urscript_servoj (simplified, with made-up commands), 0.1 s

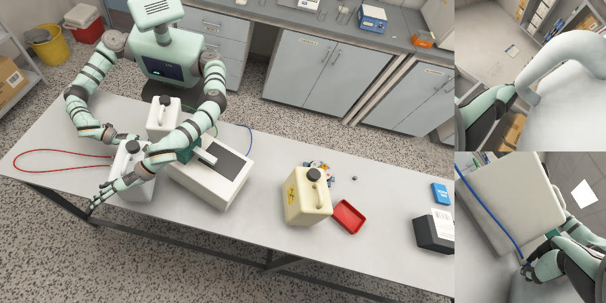R joints 79 33 -40 81 129 -65 -44, 567 74 51, 12 56 -82, -24 82 53, 0, tips 13 34 104, 13 54 105, 5 38 52. L joints 114 45 -86 45 136 -45 -14, 785 117 140, 31 -20 -93, -70 61 -36, 25, tips 47 -87 62, 23 -121 81, 4 -129 86. Torso joints 145. Base. Camera 976 422 853, -53 -3 -85, -22 97 11
right: servoj([1.3709, 0.5674, -0.6971, 1.4154, 2.2571, -1.1413, -0.7637])
right: rq_move(255)
right: set_thumb([0.013, 0.034, 0.104])
right: set_index([0.013, 0.054, 0.105])
right: set_middle([0.005, 0.038, 0.052])
left: servoj([1.9825, 0.7919, -1.4982, 0.7916, 2.3809, -0.7928, -0.2486])
left: rq_move(177)
left: set_thumb([0.047, -0.087, 0.062])
left: set_index([0.023, -0.121, 0.081])
left: set_middle([0.004, -0.129, 0.086])
set_torso([0.145])
set_base([0.000, 0.000, 0.0000])

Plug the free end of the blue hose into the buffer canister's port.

right: servoj([1.3888, 0.5879, -0.7303, 1.4194, 2.2839, -1.1117, -0.7795])
right: set_thumb([0.018, 0.065, 0.084])
right: set_index([0.019, 0.022, 0.088])
left: servoj([1.9890, 0.7939, -1.4997, 0.7942, 2.3799, -0.7950, -0.2437])
left: rq_move(176)
left: set_index([0.023, -0.120, 0.082])
left: set_middle([0.004, -0.128, 0.087])
set_torso([0.143])
